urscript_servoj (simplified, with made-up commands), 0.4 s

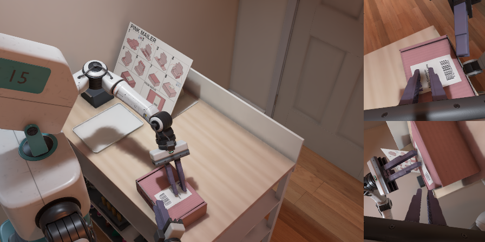R joints -3 66 -31 116 -34 37 14, 356 -113 99, 24 95 -18, -50 -4 -87, 14. L joints 89 19 -103 89 -73 48 -34, 457 -81 87, -4 -53 -85, -100 9 -1, 22. Torso joints 359. Base. Camera 36 -798 1274, 36 60 -71, 86 -52 0
right: servoj([-0.0557, 1.1471, -0.5435, 2.0175, -0.5903, 0.6512, 0.2503])
right: rq_move(227)
left: servoj([1.5563, 0.3318, -1.7987, 1.5488, -1.2753, 0.8401, -0.5848])
left: rq_move(212)
set_torso([0.359])
set_base([0.000, 0.000, 0.0000])

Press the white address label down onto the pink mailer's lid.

right: servoj([-0.2019, 1.2844, -0.3755, 2.0386, -0.4220, 0.7206, 0.1624])
right: rq_move(147)
left: servoj([1.6015, 0.3544, -1.8125, 1.6654, -1.3140, 0.8237, -0.4729])
left: rq_move(211)
set_base([0.000, 0.000, 0.0002])
